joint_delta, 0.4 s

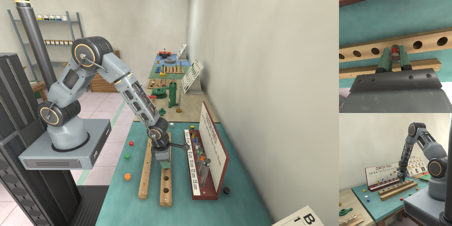R joints 13 35 113 6 23 -17, 503 -91 843, 18 0 -98, -1 -100 0, 21. Torso joints 493. Base. Camera 496 -596 1388, 3 87 -50, 100 -2 2

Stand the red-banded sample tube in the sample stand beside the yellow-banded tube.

R493456499487545520496
